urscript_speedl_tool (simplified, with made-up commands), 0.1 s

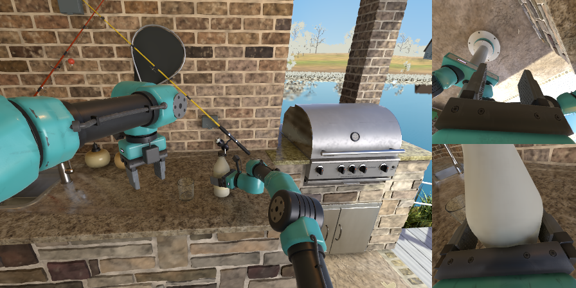R 16 540 926, -80 14 59, 60 1 80, 94. L -171 279 472, 0 100 0, 74 0 67, 56. Camera 640, 0 37 93, 100 0 0

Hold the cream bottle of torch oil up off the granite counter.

right: speedl(in_tool([-0.033, 0.003, 0.003, 0.00, 0.00, 0.00]), a=5)
right: rq_move(1)
left: speedl(in_tool([0.000, 0.000, 0.000, 0.00, 0.00, 0.00]), a=5)
left: rq_move(103)
